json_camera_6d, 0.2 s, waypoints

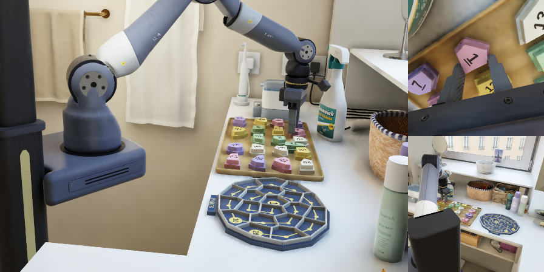R 259 -25 1416, -3 96 29, -35 26 -90, 36. Base. Camera 414, 4 -96 -29
{"arm": {"position": [0.259, -0.025, 1.416], "rotation": [0.934, 0.133, -0.331, -0.355, 0.264, -0.897], "gripper": 0.036}, "base": [0.000, 0.000, 0.000]}

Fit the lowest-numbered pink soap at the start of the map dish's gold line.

{"arm": {"position": [0.259, -0.025, 1.416], "rotation": [0.934, 0.132, -0.331, -0.355, 0.265, -0.896], "gripper": 0.032}, "base": [0.000, 0.000, 0.000]}
